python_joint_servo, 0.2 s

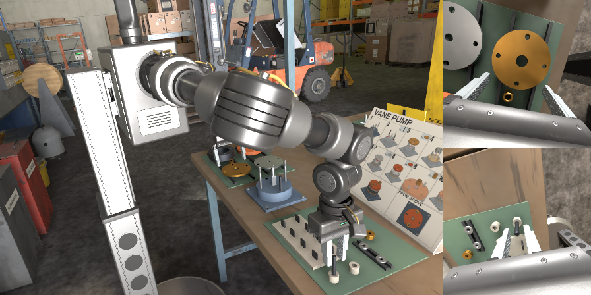R joints 95 94 -122 106 -64 -8 16, 279 -612 69, 0 0 -100, -99 11 0, 28. L joints 77 20 -109 115 -58 -20 83, 380 71 41, -2 -25 -97, -99 10 0, 110. Torso joints 834. Base. Camera -148 -1005 575, 39 85 -37, 89 -45 -11
right.servo_j([1.652, 1.639, -2.124, 1.843, -1.115, -0.131, 0.281])
right.gripper.move(0.028)
left.servo_j([1.350, 0.353, -1.908, 2.015, -1.011, -0.344, 1.447])
left.gripper.move(0.110)
torso.move(0.834)
base.move(0.000, 0.000, 0.000)

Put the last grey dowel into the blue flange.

right.servo_j([1.626, 1.624, -2.148, 1.830, -1.061, -0.135, 0.278])
left.servo_j([1.350, 0.353, -1.908, 2.016, -1.011, -0.345, 1.447])
